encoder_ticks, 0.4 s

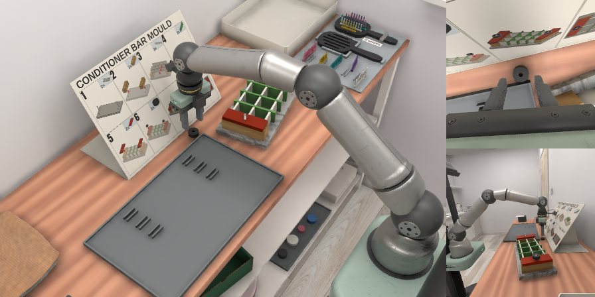R joints -4 43 -2 63 1 74 11, 683 37 59, 0 0 -100, -14 -99 1, 45. Torso joints 367. Camera -25 836 1062, 41 -55 -72, -80 -60 0
1998,2541,2026,2766,2061,2886,2172,45,367

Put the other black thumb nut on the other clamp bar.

2002,2542,2031,2783,2060,2863,2155,45,367
